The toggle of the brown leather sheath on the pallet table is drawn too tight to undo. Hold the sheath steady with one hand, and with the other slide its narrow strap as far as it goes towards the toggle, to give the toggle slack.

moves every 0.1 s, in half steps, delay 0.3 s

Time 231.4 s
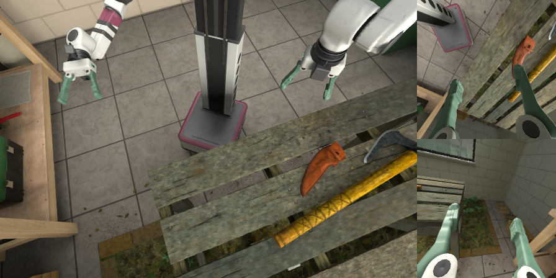C566 R397636345514516402401507487100e420617450 L565625343500600500594500466100e611546372

hold
L500500500500498500500
L502500498502494502500
L504502494504488504500
L505504492506482504500
L507504490508474507500
L511504485511468509500
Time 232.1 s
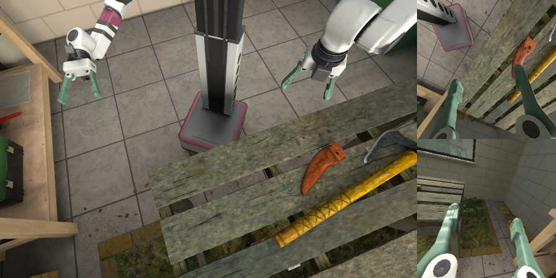C566 R397636345514516402401507487100e420617450 L566625342499600502596502471100e612546372

L513504483513460511500
L515506481513454513500
L517506481515452513500
L519504481515452513500
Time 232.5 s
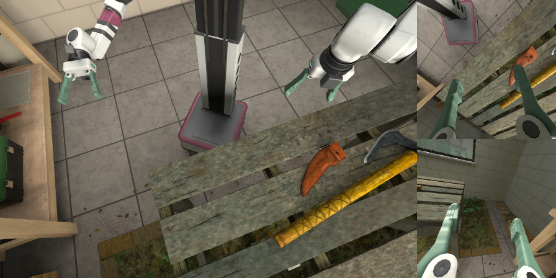C566 R397636345514516402401507487100e420617450 L568626339490599509599510495100e612549373

L521502479513452513500
L521502479513452515500
L521500481515452515500
L523500481515452515500
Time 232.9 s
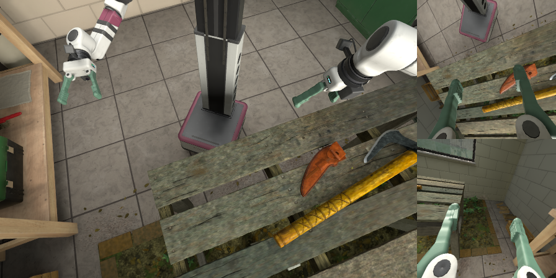C566 R398636345514516402401507487100e420617450 L572626335476596513592519533100e613552375

L525498480513452515500
L527498480511452515500
L527500480511452517500
L529500482513452517500
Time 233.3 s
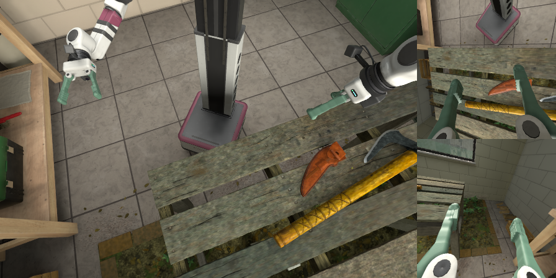C566 R397636345514516402401507487100e420617450 L577626330459591512571523567100e613556378

L531500482511452517500
L531500482511452519500
L533502482511452519500
L535502484509454517500
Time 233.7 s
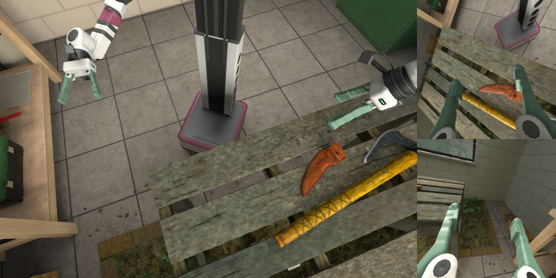C566 R397636345514516402401507487100e420617450 L584626326445583502538523590100e614559381

L537504484509452517500
L539504484509452519500
L539504484509452519500
L539504486509452519500
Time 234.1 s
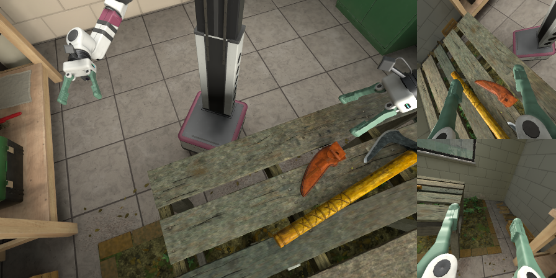C566 R398636345514516402401507487100e420617450 L592626322435575486499518598100e614565385

L539504486507456520500
L537504486505460518500
L531504488505466514500
L526502492505474512500
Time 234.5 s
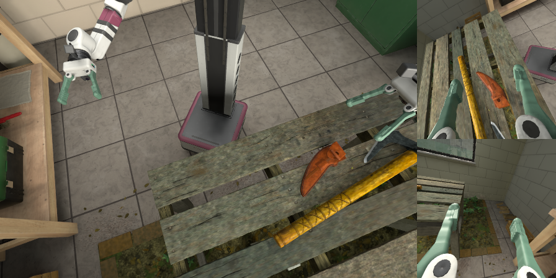C566 R398636345514516402401507487100e420617450 L601627319433566467463509592100e613570388

L518502495503482510500
L512502495502488506500
L506500498
L502500500500498500500
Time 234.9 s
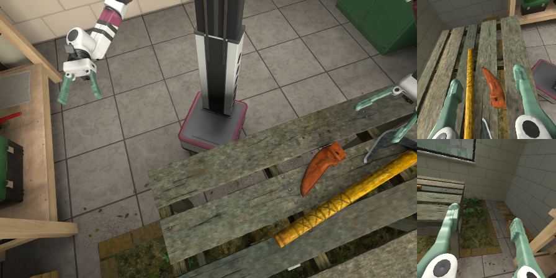C566 R398636345514516402401507487100e420617450 L607628317435560455444501583100e612573389

L500500500
hold
hold
R500502500 L500502500
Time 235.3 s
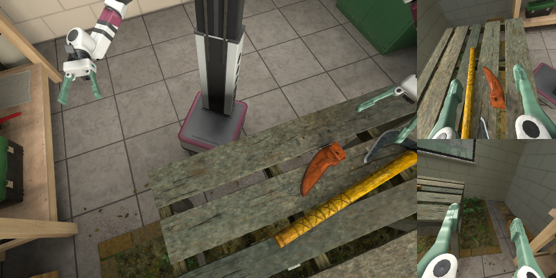C566 R397636345514516402401507487100e420617450 L607628317435560453441500581100e612574389

R500510500e500512500 L500510500e500510502
R500522500e500524500 L500522500e502520502
R500532500e500534500 L500532500e502530502
R500540500e500540500 L500540500e500540500
R500550500e502544498 L500550500e498550498
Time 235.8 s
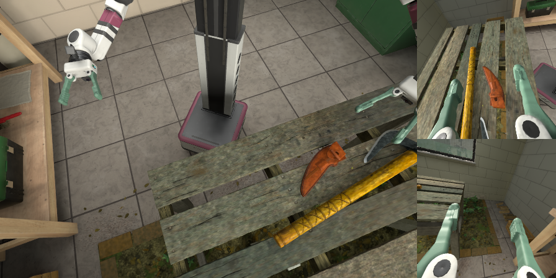C566 R398639345514516402401507487100e420620450 L607631317435560453441500581100e612576389

R500554500e504544496 L500554500e496554498
R500548500e502542498 L500548498e498546498
R498540500e500540500 L500540498e500540500
R498540500e498540500 L500540500e500538502
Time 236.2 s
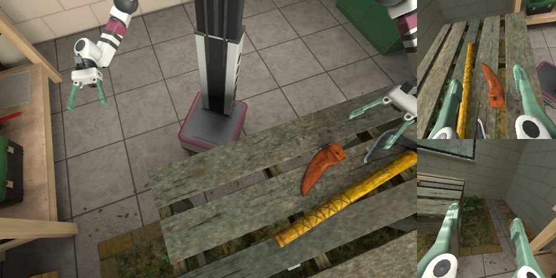C566 R398650345514516402401507487100e421629449 L608641317435560453441500581100e612587389

R500542500e500542500 L500542502e500540502
R500542500e500542500 L500542502e500540502
R500538500e498540502 L500538500e502538502
R500538500e498540502 L500538500e502538502
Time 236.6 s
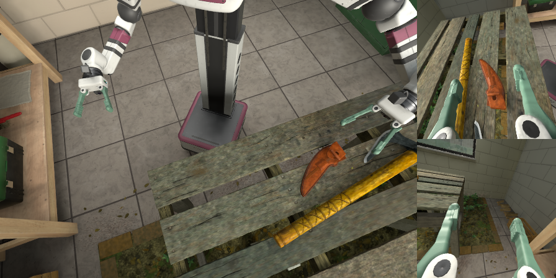C566 R398659345514516402401507487100e421639449 L607651317435560453441500581100e611596389

R500540500e500540500 L500540500e500540500
R500542500e500540500 L500540500e500540500
R500540500e500540500 L500540498e500540500
R500540500e500540500 L500542500e500540500
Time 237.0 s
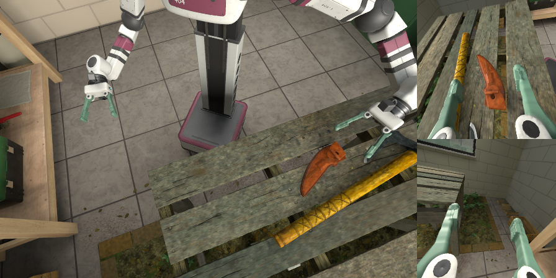C566 R398668345514516402401507487100e421648449 L608660317435560453441500581100e612605389

R498540500e500540500 L500540500e500540502
R500542500e500540500 L500540500e500540502
R500540500e500540502 L500538500e502538502
R500536500e498540502 L500538500e502536502
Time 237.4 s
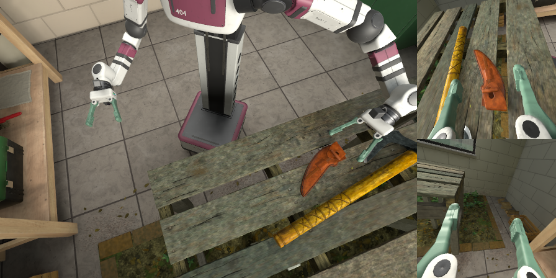C566 R398677345514516402401507487100e421657449 L607669317435560453441500581100e611614389

R500530502e496538504 L500532500e504530504
R500522502e496530504 L500522500e504520504
R500512500e498516502 L500510500
hold
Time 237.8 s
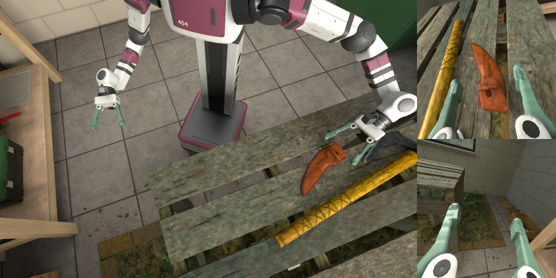C566 R398685345514516402401507487100e420666450 L607677317435560453441500581100e612623389

hold
R500502500
hold
hold
L498504498
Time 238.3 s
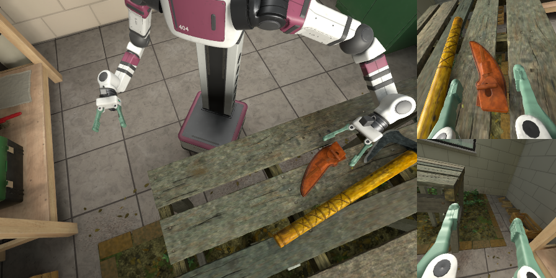C566 R398687345514516402401507487100e420668450 L608678317435560453441500581100e612624389

L494506494
L490516493
L485530489500498498500
L487538489
